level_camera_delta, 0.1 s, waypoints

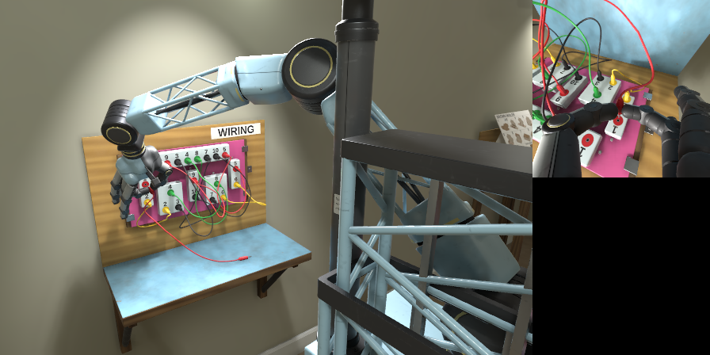R -350 338 1006, -5 80 60, -80 33 -51, 5, tips 0 -17 158, 30 96 176, 0 11 160, -30 94 176. Base. Camera 1342, 0 29 96, 100 1 0

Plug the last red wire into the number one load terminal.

R491500516494503497495t500507496i500500500m500489493r500500500 B500500500
